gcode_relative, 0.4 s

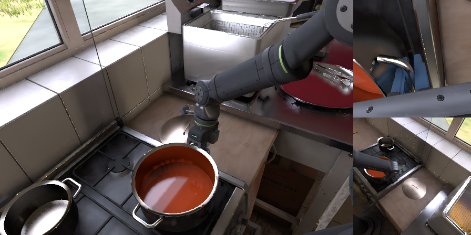R 290 -374 73, 19 19 -96, -68 -68 -27, 10. Camera 419 105 659, -11 -76 -64, -98 19 -6

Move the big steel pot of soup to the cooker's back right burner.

G91 G1 X0.8 Y0.5 Z29.2 A1.9 B-2.1 C-0.3 S0.1
